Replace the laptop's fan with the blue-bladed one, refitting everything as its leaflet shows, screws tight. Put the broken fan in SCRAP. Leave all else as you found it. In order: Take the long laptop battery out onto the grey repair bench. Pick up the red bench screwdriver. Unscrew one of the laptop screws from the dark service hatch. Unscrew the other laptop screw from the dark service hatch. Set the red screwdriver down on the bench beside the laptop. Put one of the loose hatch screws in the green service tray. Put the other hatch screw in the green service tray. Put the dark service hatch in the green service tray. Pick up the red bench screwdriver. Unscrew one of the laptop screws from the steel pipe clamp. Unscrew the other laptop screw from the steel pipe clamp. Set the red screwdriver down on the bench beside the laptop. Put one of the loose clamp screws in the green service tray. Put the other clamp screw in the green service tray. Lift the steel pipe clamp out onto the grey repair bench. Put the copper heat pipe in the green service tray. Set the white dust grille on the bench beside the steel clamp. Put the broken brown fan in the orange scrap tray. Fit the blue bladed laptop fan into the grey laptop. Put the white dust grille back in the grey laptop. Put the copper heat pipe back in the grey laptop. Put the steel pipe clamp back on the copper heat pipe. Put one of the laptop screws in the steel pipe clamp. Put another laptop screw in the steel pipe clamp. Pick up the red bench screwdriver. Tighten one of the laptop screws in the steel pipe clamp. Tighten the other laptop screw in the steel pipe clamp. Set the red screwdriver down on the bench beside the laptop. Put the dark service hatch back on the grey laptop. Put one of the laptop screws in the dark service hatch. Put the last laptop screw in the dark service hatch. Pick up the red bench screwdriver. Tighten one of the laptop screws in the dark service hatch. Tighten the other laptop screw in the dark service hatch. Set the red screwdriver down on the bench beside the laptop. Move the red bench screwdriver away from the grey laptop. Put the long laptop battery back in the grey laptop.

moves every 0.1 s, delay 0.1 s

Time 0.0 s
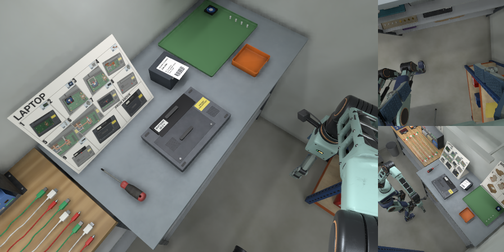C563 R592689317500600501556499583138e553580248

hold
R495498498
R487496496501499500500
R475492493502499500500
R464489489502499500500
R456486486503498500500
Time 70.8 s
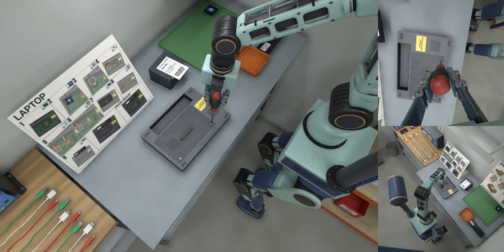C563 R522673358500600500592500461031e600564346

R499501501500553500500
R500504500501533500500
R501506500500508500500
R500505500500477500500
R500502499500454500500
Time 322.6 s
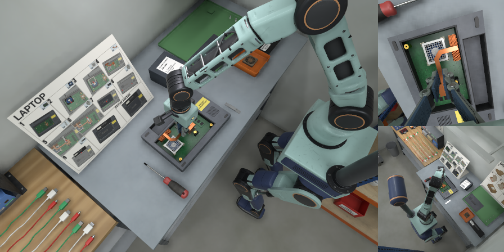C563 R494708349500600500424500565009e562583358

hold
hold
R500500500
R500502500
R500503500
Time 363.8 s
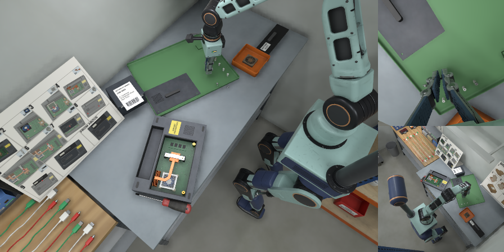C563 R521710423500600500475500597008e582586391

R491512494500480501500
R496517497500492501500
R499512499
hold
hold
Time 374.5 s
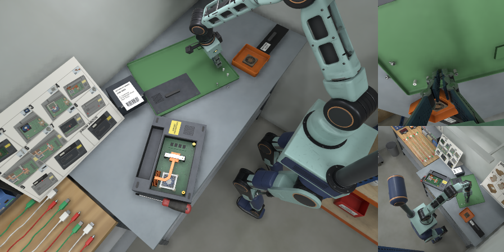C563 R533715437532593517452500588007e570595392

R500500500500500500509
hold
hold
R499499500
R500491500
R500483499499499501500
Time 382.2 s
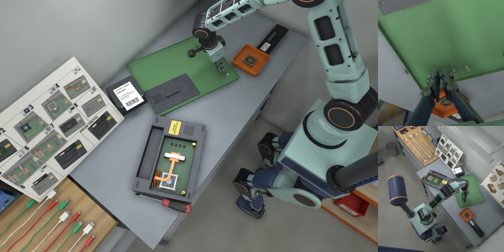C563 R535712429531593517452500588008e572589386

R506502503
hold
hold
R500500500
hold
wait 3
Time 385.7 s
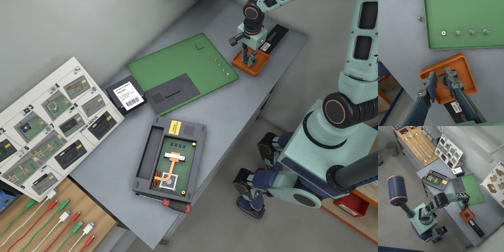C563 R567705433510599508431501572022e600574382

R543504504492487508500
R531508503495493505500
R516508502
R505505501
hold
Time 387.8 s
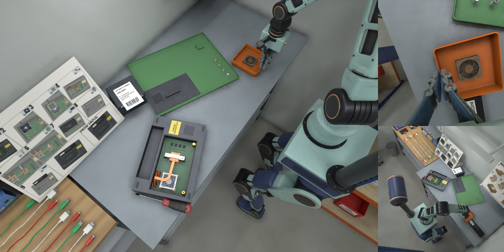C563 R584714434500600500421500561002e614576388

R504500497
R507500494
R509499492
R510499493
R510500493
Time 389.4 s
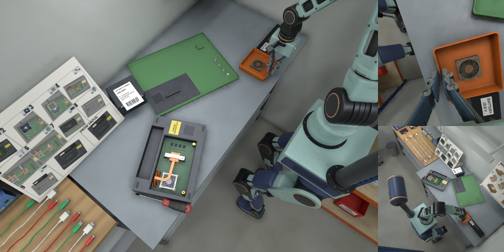C563 R592714428500600500421500561014e617573383

hold
hold
R499494500
R498483500
R488479496500502500500
R471482488500505500500
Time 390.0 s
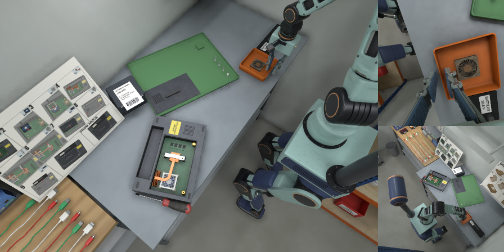C563 R592711428500600500421500561020e617572380

R457489483500507500500
R450495481500509500500
R450499481500509500500
R449500481500509500500
R448500480500509500500
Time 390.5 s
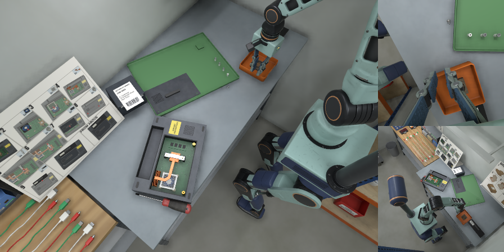C563 R570705419500600500430500571020e609570375

R449500480500509501500
R449500480499509501500
R448500480500509501500
R450503481500509500500
R452506482500509501500
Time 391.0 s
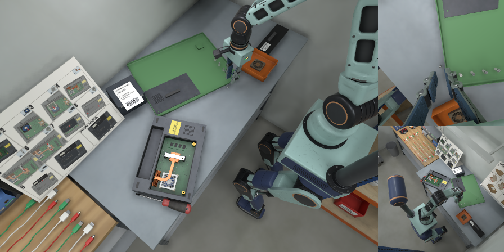C563 R541705408501600500443500582020e595573377

R463510486500507501500
R482515493
R495513498
R500506500
R500501500
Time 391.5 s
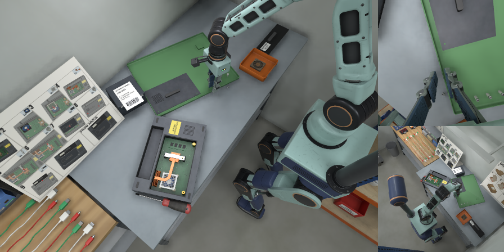C563 R526711402501600500451500587020e583579380

hold
hold
R501501500
R500502500
R500503501
R500503501
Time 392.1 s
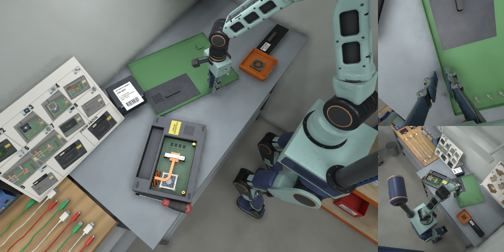C563 R526712402500600500451500587020e583579380

R500503501
R500504500
R500505500
R500505500
R500505500
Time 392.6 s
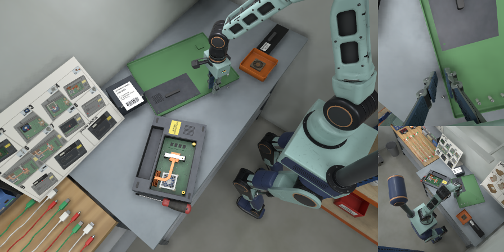C563 R526714403500600500451500587020e582580381

R500505500
R500505500
R500505500
R500505500
R500505500
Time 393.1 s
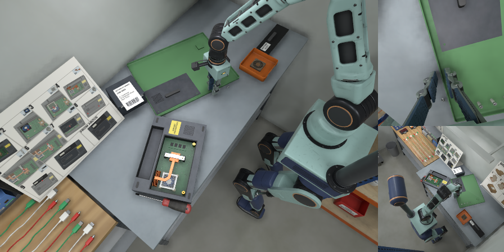C563 R526717403500600500451500587020e581581382

R500500500
hold
hold
hold
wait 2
R500500500500500500480
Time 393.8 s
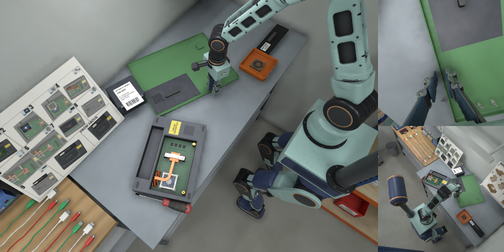C563 R526717403500600500451500587020e581581382

hold
hold
hold
hold
hold
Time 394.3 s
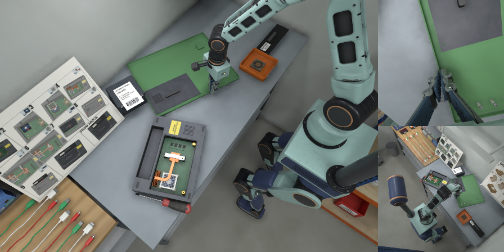C563 R526717403500600500451500587003e581581382

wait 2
R501500501
R501500503
R502500505
R503500507500499500500
R502500508500499500500
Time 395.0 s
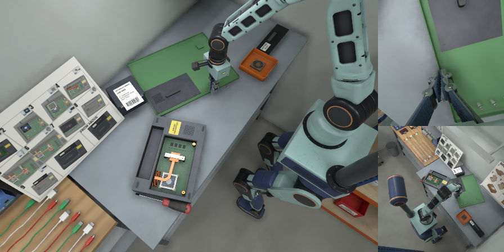C563 R526717404500600500450500587002e581581383

R501500507500499500500
R501500507500498500500
R501500507500498500500
R500500507500497500500
R499500506500497501500
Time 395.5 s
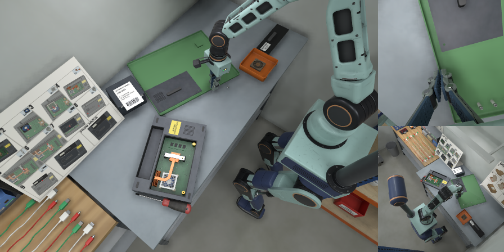C563 R527717407500600500447501585002e582582385

R499500506500497501500
R499500507500496501500
R499500507500496500500
R499500506500496500500
R499500506501496500500
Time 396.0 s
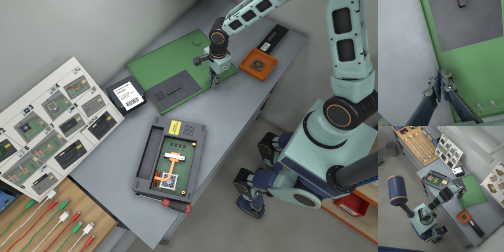C563 R527717410500600499444501583002e582583387

R500500506500496500500
R500500507500495500500
R500500506
R500500506500496500500
R501500505500496500500
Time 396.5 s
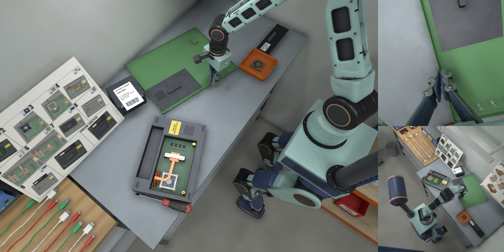C563 R527717413500600499440501580002e583584388

R502500506501496500500
R503500505500496500500
R503500505
R503500504500497500500
R503500505500497500500
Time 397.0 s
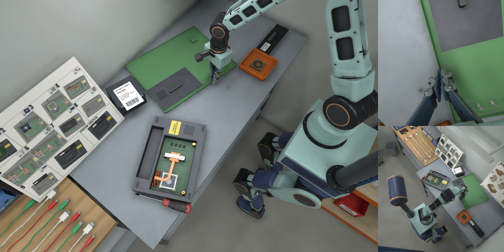C563 R528717416500600499437500578002e584585390

R503500505500496500500
R503500505
R503500505500497500500
R503500506500496500500
R502500505
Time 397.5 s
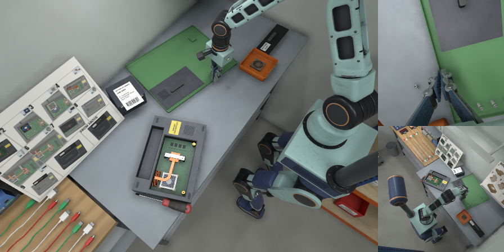C563 R530717419500600499435500576002e585585391

R501500503
hold
hold
hold
R503500504500497499500
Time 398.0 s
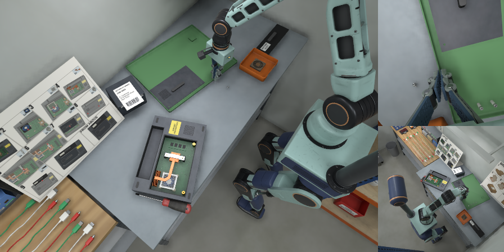C563 R530717420500600499434500575002e586585392

R505500508500496499500
R508500512501495500500
R510500515501494500500
R512500517500494500500
R512500517500494499500
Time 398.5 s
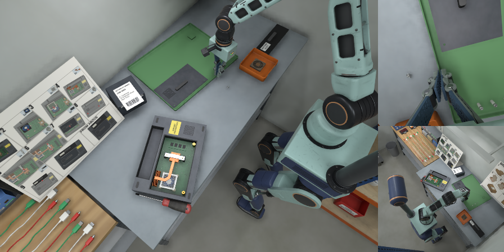C563 R534717426499600499428500570002e588586394

R512500517500496500500
R512500518501497500500
R512500518501498500500
R512500518500499499500
R513500518500500499500
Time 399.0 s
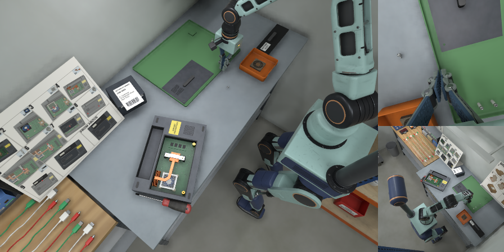C563 R540717435500600499423500564002e593587398

R512500518501500500500
R513500518501500500500
R513500518500500500500
R512500518
R512500517500501500500
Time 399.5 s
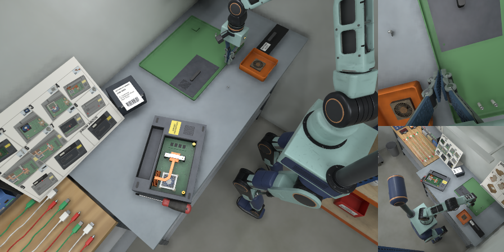C563 R547717444500600499421500561002e597589402

R513501517
R514501518
R513501518
R513501518
R513501517
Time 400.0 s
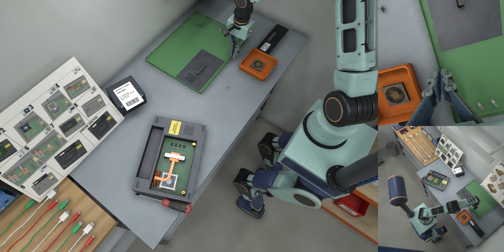C563 R553717453500600499420500560002e601591405

R514501517500501499500
R514501517
R514501518
R514501518501502500500
R513501517
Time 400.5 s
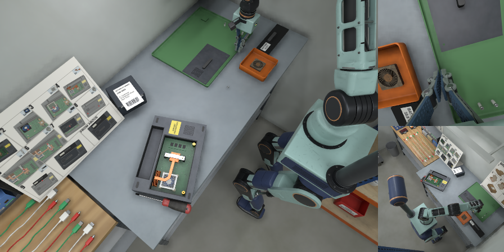C563 R560717462500600499420500559002e605594409

R512501517
R512501516
R509501512
R507501508
R504501505
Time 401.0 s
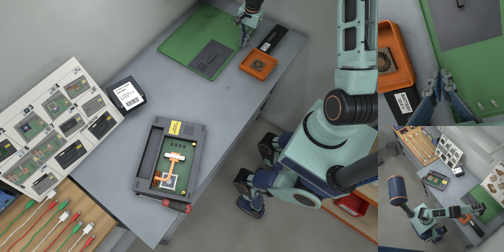C563 R566717469499600499420500559002e608597411

hold
hold
R500500500500500500500
hold
hold
hold
R500500500500500500500
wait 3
R500500500500500500514
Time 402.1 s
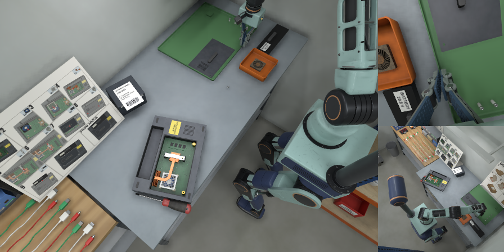C563 R566717470499600499419500559002e609597412

hold
hold
hold
hold
R499495500500502500500
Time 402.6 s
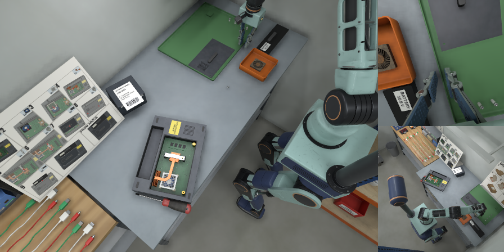C563 R567717470499600499419500559020e609597412

R500486501500502499500
R504477495
R510473483500501500503
R517477472
R523487463
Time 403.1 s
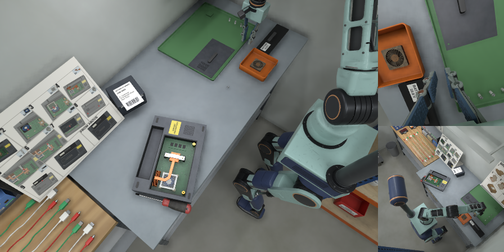C563 R569707466500600500421500561023e610591406

R525496458
R526499457
R526500457
R526500457
R524500459
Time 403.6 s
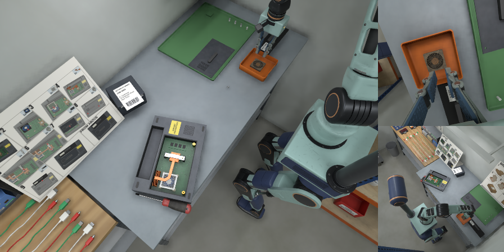C563 R583705443500600501421499561023e617577389

R523501462
R518505471
R510508483
R504508493
hold
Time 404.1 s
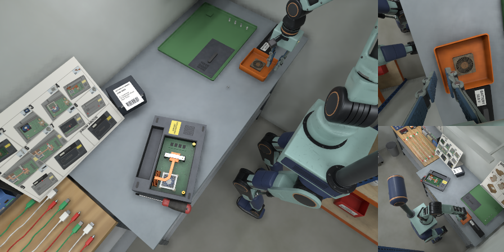C563 R592707428500600500421500561023e620570377

hold
R500501500
R500507500
R500513500
R500515500
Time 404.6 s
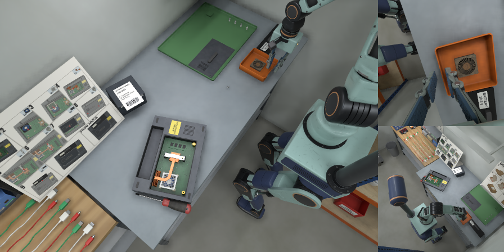C563 R592710427500600500421500561023e620571379

R500513500
R500507500
hold
hold
R500500500500500500477
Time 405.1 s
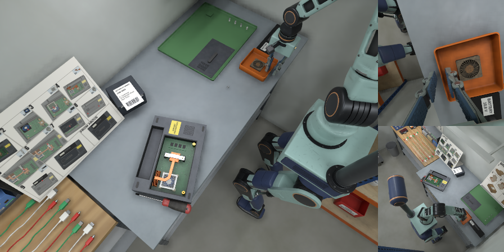C563 R592714427500600500421500561023e619573383

hold
hold
hold
hold
hold
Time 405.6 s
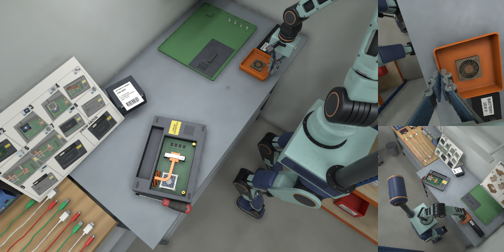C563 R592714427500600500421500561002e619573383

hold
hold
R496500504
R491500508
R488500509
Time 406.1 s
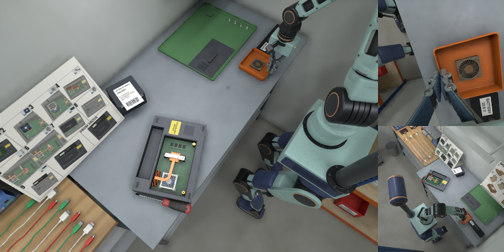C563 R591714428500600500421500561002e619573384

R487500509
R488500509
R489500509
R494500505
hold
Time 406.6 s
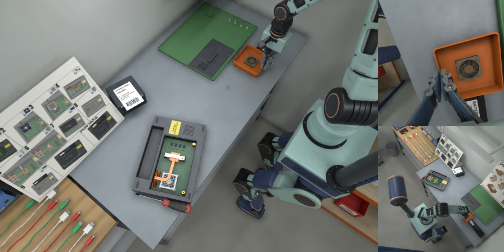C563 R585714433500600499421500561002e617576388

hold
R500500500500500500514
R500500500500500500511
hold
hold
